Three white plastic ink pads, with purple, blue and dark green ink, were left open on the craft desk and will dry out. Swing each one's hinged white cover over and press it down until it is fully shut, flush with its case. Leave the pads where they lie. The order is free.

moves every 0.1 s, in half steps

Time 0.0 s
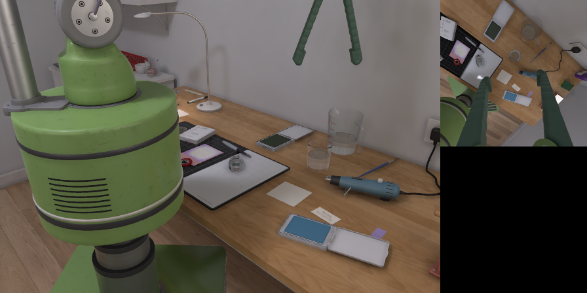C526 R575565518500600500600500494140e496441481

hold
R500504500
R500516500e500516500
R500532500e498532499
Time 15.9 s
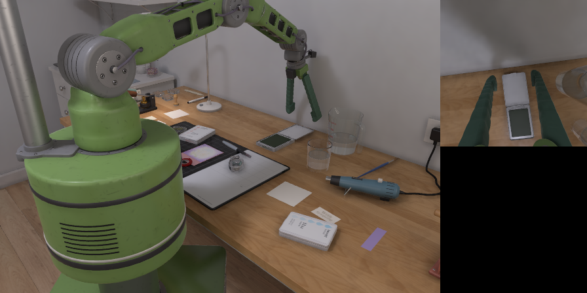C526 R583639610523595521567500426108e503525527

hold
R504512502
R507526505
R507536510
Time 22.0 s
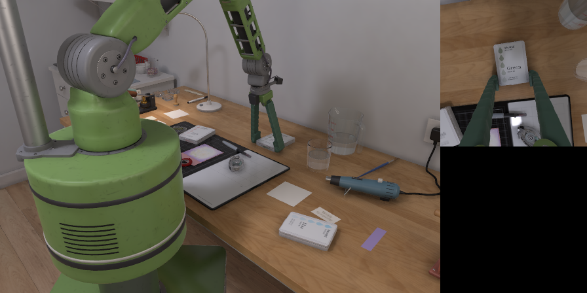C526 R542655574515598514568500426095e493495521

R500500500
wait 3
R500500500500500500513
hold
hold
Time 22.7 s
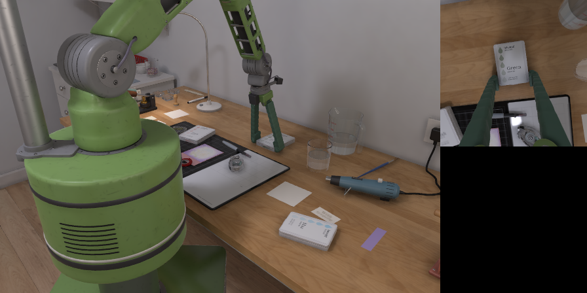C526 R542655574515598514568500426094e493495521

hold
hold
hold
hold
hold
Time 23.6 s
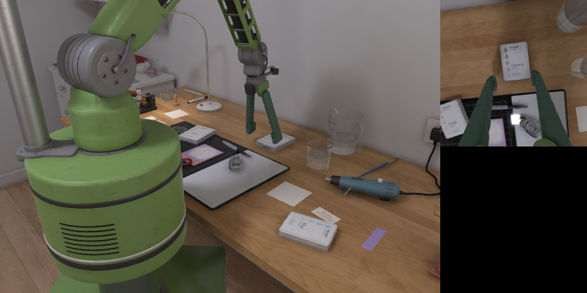C526 R537644575516598514569499428108e489488519

R418440523494486499500
R401446526493480501500
R391454528491478500500
R388462527488474501500
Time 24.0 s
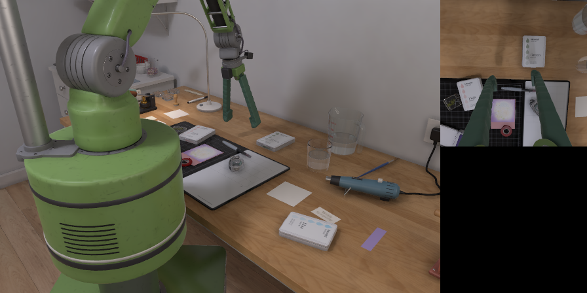C526 R515633581515598511579495439108e474477519

R387470529488470501500
R387474529489468504500
R384478530489466504500
R381482531488466503500
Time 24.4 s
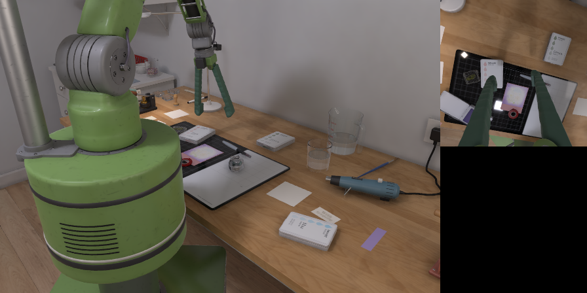C526 R492627587513599507590491458108e460473522

R381486531487466505500
R384488530489464506500
R382490529490464507500
R381492531490464507500
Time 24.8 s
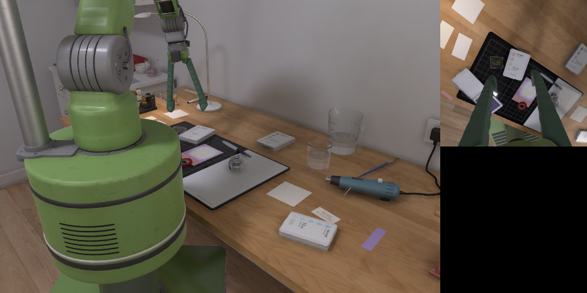C526 R466624594510600501598490485108e446474526

R382498529489464506500
R382502529490466507500
R382506529492470508500
R383510527492470508500
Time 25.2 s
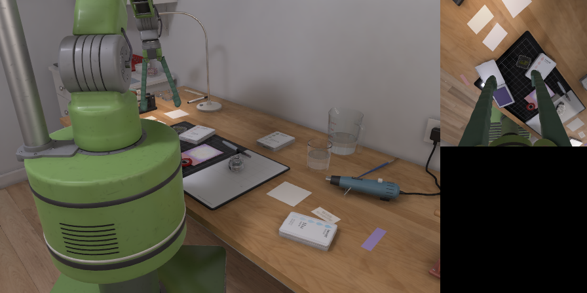C526 R437625601507600494599494515108e434478532

R385518528492472508500
R392526527495476507500
R410536519498482505500
R431542513498486505500
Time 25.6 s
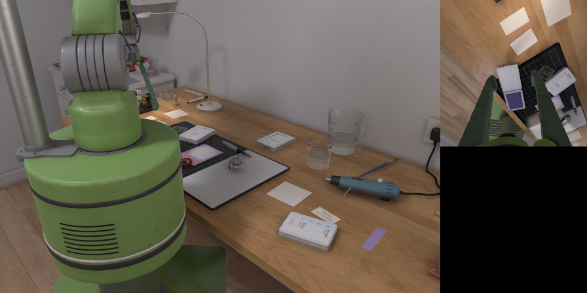C526 R414631606505599490595498532108e422488538

R457542507498490504500
R481536503500494504500
R494520499
R500506500
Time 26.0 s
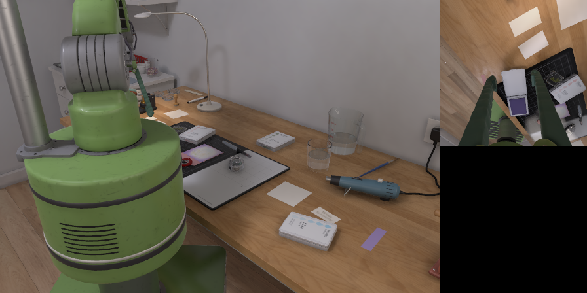C526 R410637607504599490594500535108e419494541

hold
R500500500
hold
hold
R500512500
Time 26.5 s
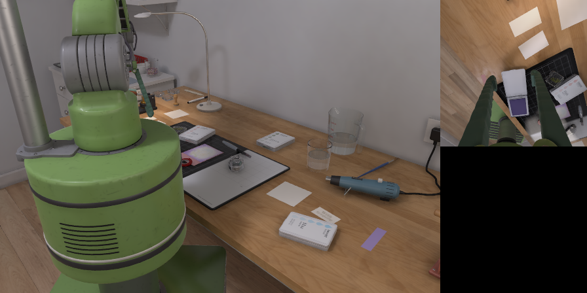C526 R410637607503599490594500535108e419494541

R500526500
R498538499
R498542499
R498542499
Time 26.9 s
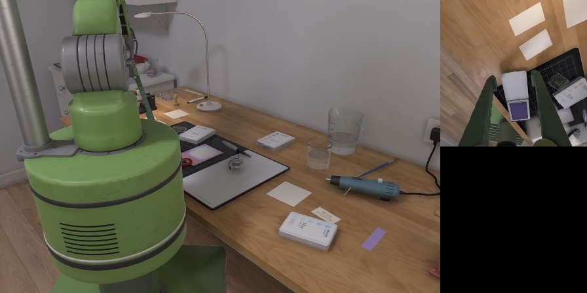C526 R410645606503599490594500535108e419498544

R498540499
R500532500
R501526498
R501518498
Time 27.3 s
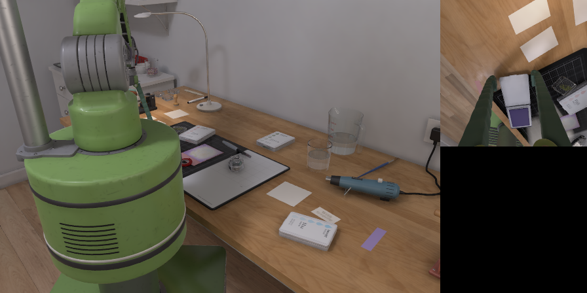C526 R410652606503599490594500535108e418503546

R501512498
R501506498
hold
hold
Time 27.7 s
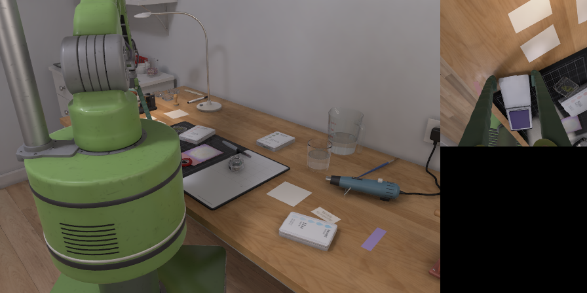C526 R410654606503599490594500535108e418504547

R500500500500500500485
hold
hold
hold
hold
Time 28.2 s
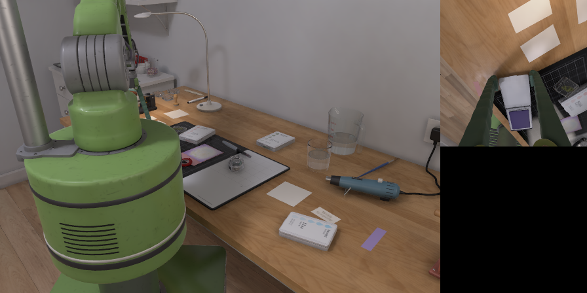C526 R410654606503599490594500535096e418504546

hold
hold
hold
R500492500
R500482500498500499500
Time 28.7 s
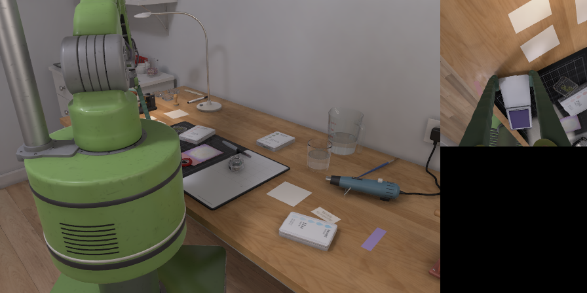C526 R410653606503599490594500535095e418503546

R501474498496500498500
R502468496495500498500
R501460492491500496500
R504454486487500494500
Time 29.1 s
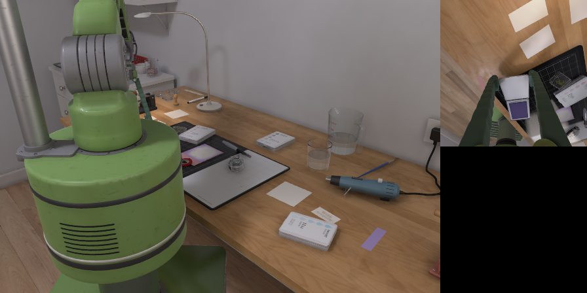C526 R410646605505599486594500535095e418501545

R508448482482500492500
R511444474477500492500
R513444466475500491500
R516446459478500490500
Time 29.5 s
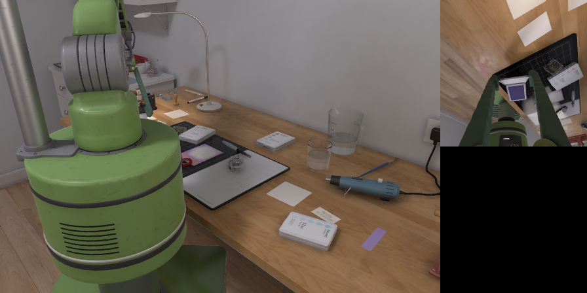C526 R413633598511595470594500535095e417500545

R519452452482500492500
R521460448
R519472456507500503500
R514482463522500510500
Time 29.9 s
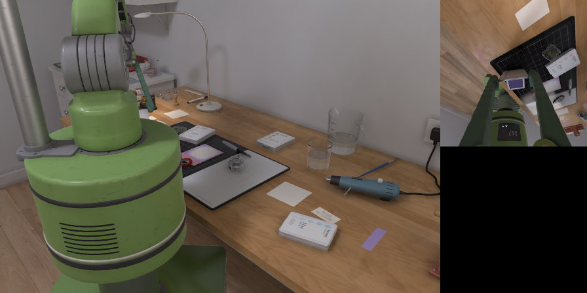C526 R417625588511595470593500535095e419490539

R514486463530500511500
R514490463534500513500
R513492462533500515500
R514496463533500515500
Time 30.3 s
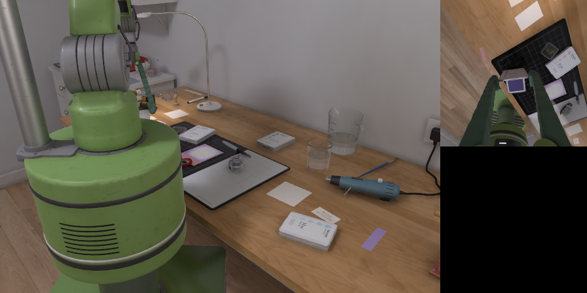C526 R420623579501600496593500536095e425469523

R513504462531500514500
R516510459528500510500
R519518452515500505500
R522528444502500501500
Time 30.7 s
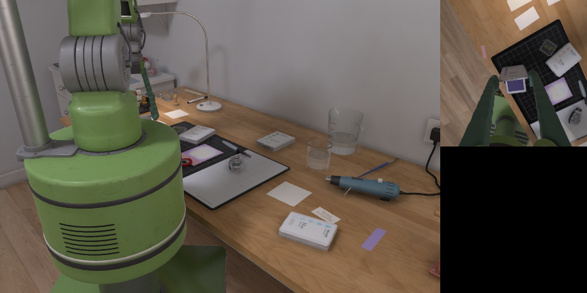C526 R423625571495599513593500536095e430460511

R523536442490500498500
R522540444485500495500
R518544449482500492500
R517550453480500491500
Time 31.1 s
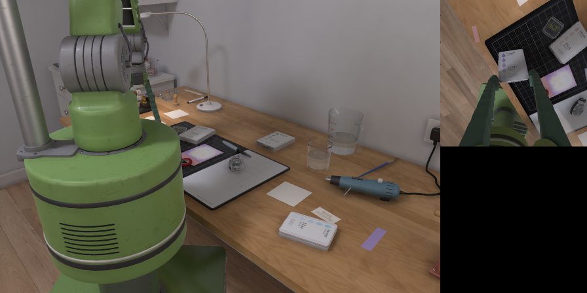C526 R428634558498600504593500536095e431463515

R515554461480500491500
R513554471484500493500
R509550480489500495500
R505546485493500497500
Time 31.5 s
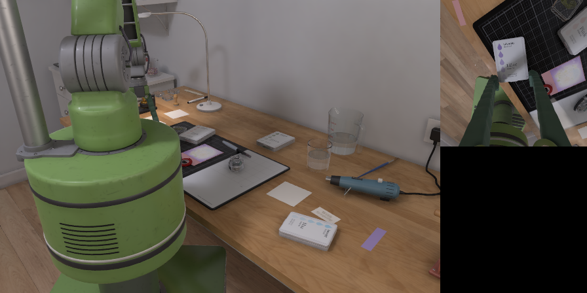C526 R431647551503600491593500536095e430472526

R502538490
R502532496498500499500
R501524498
R500518500
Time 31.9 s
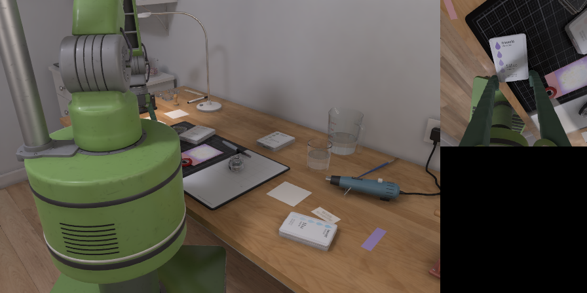C526 R431653550504599490593500536095e429478531

R500510500
hold
hold
hold
R500500500
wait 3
R500500500500500500513
hold
hold
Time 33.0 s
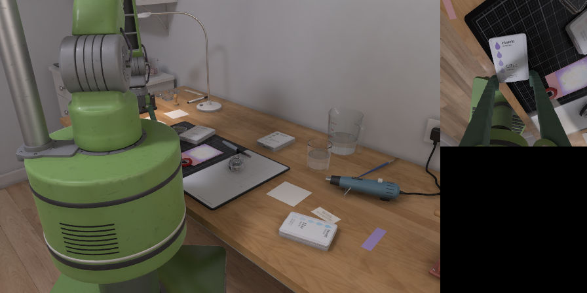C526 R431654550504599490593500536094e429479532

hold
hold
hold
hold
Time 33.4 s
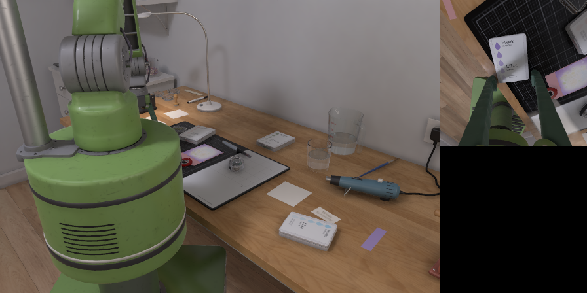C526 R431654550504599490593500536108e429479532

hold
R500494500
R500478500
R500460500500500500509
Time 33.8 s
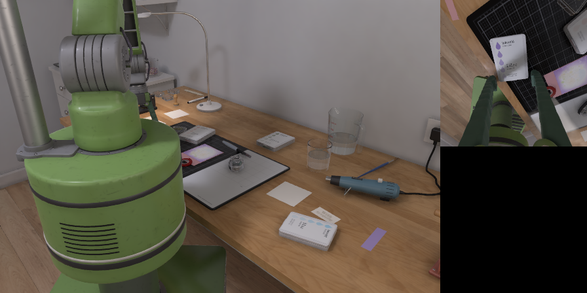C526 R431650550504599490593500536108e429477530

R500444504
R500432509500500500532
R500420515
R499414522
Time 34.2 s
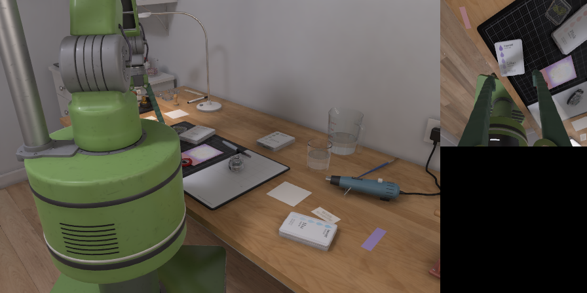C526 R431634553504600491593499536120e430466520

R499420526
R500434524
R499448522
R499464517
